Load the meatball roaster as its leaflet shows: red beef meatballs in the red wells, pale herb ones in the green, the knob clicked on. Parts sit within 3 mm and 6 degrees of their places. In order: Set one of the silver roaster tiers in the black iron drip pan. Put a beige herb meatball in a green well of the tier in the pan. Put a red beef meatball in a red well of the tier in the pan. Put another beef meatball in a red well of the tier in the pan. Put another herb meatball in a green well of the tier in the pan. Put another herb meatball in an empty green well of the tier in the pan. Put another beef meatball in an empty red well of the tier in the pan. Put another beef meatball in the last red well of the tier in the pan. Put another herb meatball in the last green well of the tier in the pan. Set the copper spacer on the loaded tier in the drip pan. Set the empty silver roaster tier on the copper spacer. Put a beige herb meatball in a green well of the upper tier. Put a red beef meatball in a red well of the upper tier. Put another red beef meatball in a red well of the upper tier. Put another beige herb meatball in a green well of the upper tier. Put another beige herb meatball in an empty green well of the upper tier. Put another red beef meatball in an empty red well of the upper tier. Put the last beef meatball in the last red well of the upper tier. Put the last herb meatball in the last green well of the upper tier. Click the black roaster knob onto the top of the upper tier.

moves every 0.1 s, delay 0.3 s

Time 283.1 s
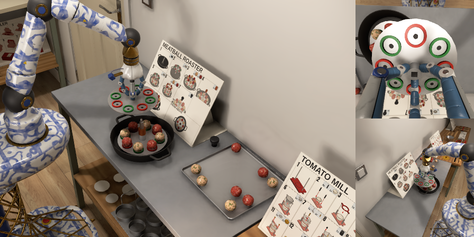C537 R456765631498600501488499599024t500480645i516510645m483510645e384667620

R509507481
R505507488
R502505495
R500503498
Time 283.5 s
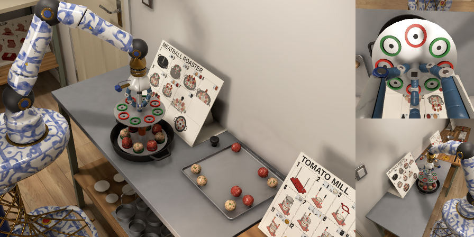C537 R463767615498600501488499599024t500480645i516510645m483510645e391669617

R500502500
R500501500
R500501500
hold
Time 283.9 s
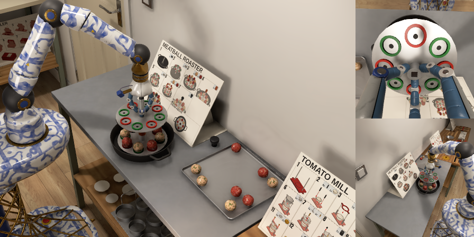C537 R465770612499600500488499599024t500480645i516510645m483510645e393670616

hold
hold
hold
R498501500499499499500
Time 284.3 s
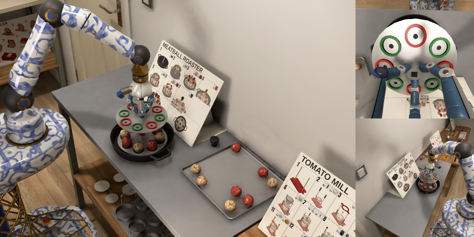C537 R465771612499600500488500599024t500480645i516510645m483510645e393670617

R497504501e497501505
R498506501499499499500
R500508500
R500509500
R500510500
R500510501
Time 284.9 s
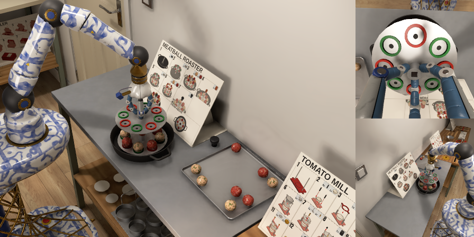C537 R464773612500600499487501599024t500480645i516510645m483510645e393671618

R500509500
R500505500
Rt500519491m522487487
hold
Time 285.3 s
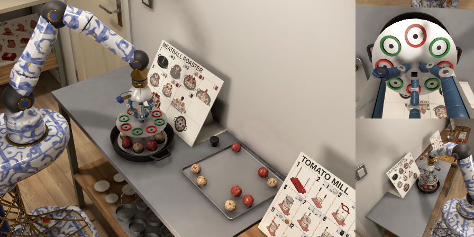C537 R464777612500600499487501599023t500480645i516510645m483510645e395672619

hold
R500509501
R500518501500501500500
R500517501t500518491i479488488m520488488
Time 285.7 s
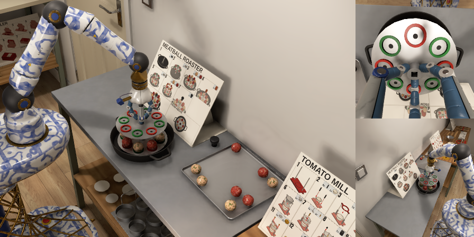C537 R464779612500600499487501599024t500480645i516509645m483510645e395672619

R500510501t500514493i484491491m516491491
R500505501t500505498i494497498m505497498
Rt500499500i500501500m499500500
Rt500499500i501501500m499501500
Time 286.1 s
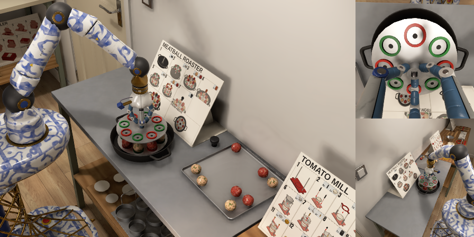C537 R464784612500600498488502599024t500479645i517509645m483510645e398674620

Rt500499500i501501500m499501500
Rt500499500i501501500m498501500
Rt500497500i503502500m496502500
Rm497502500
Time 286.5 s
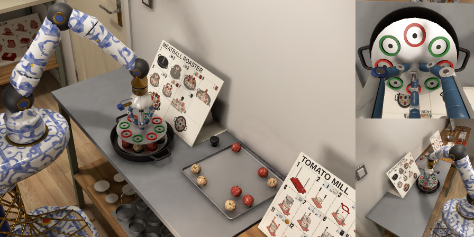C537 R464785612500600498488502599027t500477646i518510645m482510645e399675620

hold
Rt500498500i503502500m498501500
Ri503502501m498501501
Ri503502501m497501501
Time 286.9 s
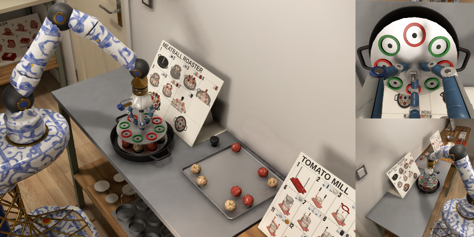C537 R464786612500600498488502599033t500474646i521511645m479512645e399675620

Rt500499501m498501501
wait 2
R500491500t500497500i502502500m498502500
R500482499
R500473499i502501500m498501500
R500470500
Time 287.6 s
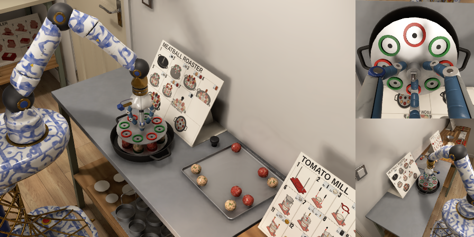C537 R464785612500600498488502599041t500472647i524514646m476514646e399675620

R500474500
R500481500
R500490500
hold
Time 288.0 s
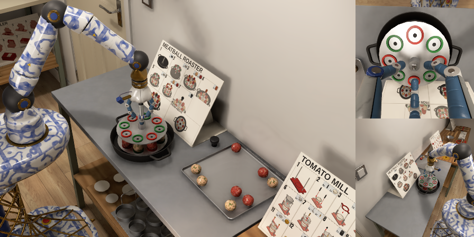C537 R464777612500600499488501599046t500469647i526515646m474515646e394671618

hold
hold
hold
hold
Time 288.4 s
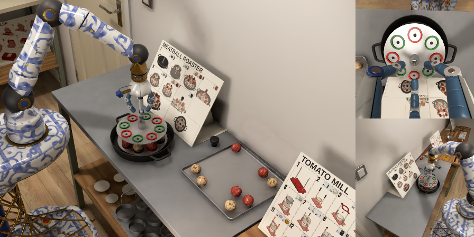C537 R464770612500600499488501599046t500469647i527515646m473515646e392670617

B500497500
B500491500
B500484500
B500478500
B500471500
B500465500
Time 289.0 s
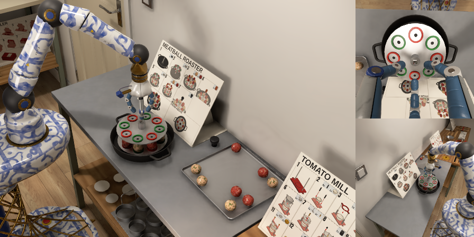C537 R465770611500600499488501599046t500469647i527515646m473515646e393670616

B500460499
B500455499
B500450500
B500446500
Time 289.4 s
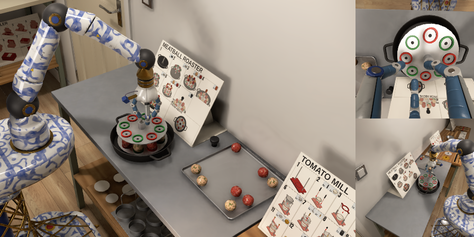C537 R472770602500600499488501599046t500469647i527515646m473515646e400670606

B500443499
B500441499
B500440500
B500439500
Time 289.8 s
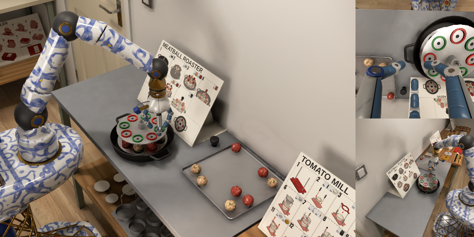C537 R484770585500600499488501599046t500469647i527515646m473515646e412670590

B500438500
B500438499
B499440499
B499443500
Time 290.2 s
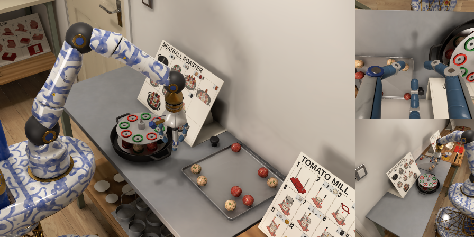C537 R499770564500600499488501599046t500469647i527515646m473515646e427670569

B500446500
B500449499
B500453499
B500458500
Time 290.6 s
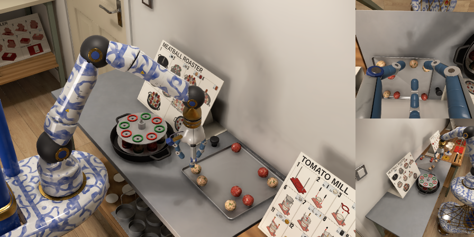C537 R513770543500600499488501599046t500469647i527515646m473515646e441670548

B500463500
B500469500
B500475500
B500482500
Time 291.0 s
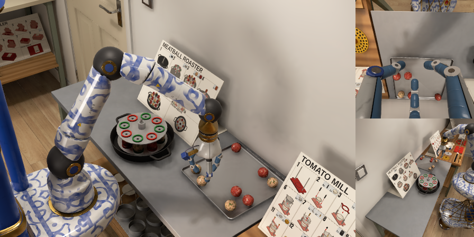C537 R524770528500600499488501599046t500469647i527515646m473515646e453670532

B500489500
B500495500
hold
hold
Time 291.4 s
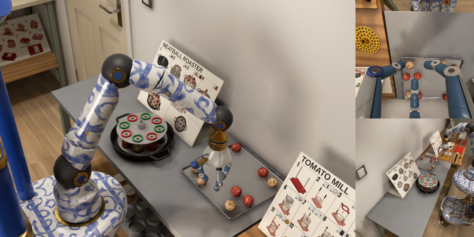C537 R532771518500600499488501599046t500469647i527515646m473515646e459670523

hold
R498504509500497500500
R495508519500494500500
R492514531500491500500
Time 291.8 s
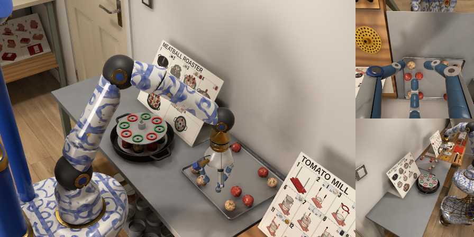C537 R532770517500600499488501599046t500469647i527515646m473515646e460670522

R489517539501489500500
R488520544501488500500
R488520545501487500500
R488520546501487500500
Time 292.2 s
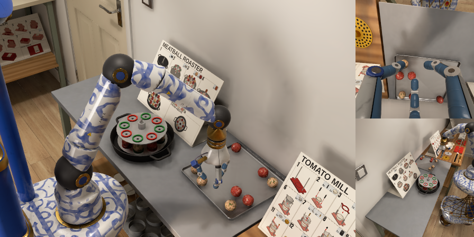C537 R530774524500600499481501598046t500469647i527515646m473515646e460670524

R488520546501487500500
R488520546501487501500e501511522
R488520545501487500500
R489518540501489500500
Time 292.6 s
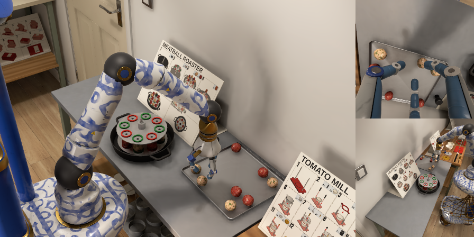C537 R524783545500600499461500592046t500469647i527515646m473515646e459673531

R491514532501491500500
R495509521501494500500
R497505512501496500500
R499502505
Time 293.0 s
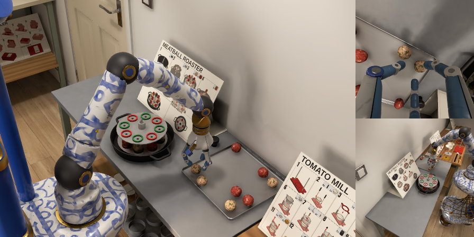C537 R519792563499600500446500584046t500469647i527515646m473515646e460678539

R500501502
R500500500
hold
hold
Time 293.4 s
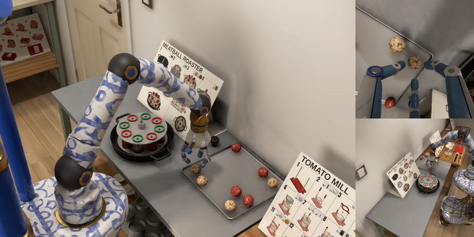C537 R518794568499600500441499581046t500469647i527515646m473515646e460680542

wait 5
R500509499
R499518498
R500522499
R499520500t500503500i498499500m502499500
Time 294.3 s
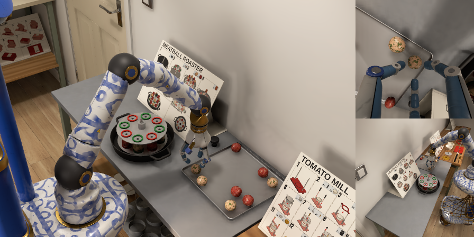C537 R518794568499600501441499581046t500469647i527515646m473515646e460680542

R500516500t500505500i496498500m504498500
R500510499t500505500
R500505500t500505500i496498500m504498500
Rt500504500i496498500m504498500
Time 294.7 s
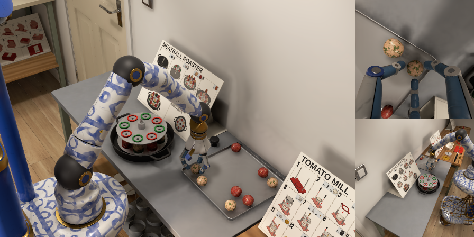C537 R518802568499600500441499581045t500469647i526515646m474515646e464683544

Rt500502499i498499499m502499499
Rt500505498i493496497m506496497
R499498500t500508496i489494495m511494495
R497488501t500509496i488493495m512493495
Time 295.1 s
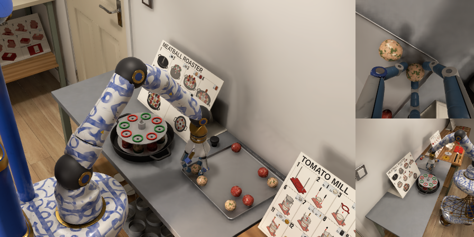C537 R518805567499600500441499581036t500475647i523513647m477513647e465685545

R493478504
R481472512e476484499
R469471521
R460472528
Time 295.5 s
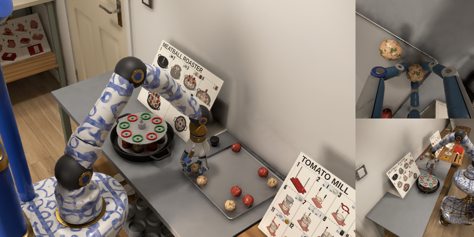C537 R517803568499600501441499581033t500477646i522512646m478512646e464683544

R457475529
R456478529
R456479530499500500500
R456480530
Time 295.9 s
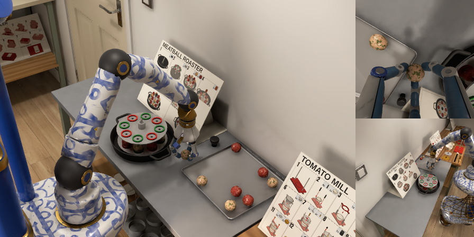C537 R506791576500600501442499581032t500477646i521512646m479512646e452676543

R455480530e473494500
R455480530
R456480530500501501500
R456481530
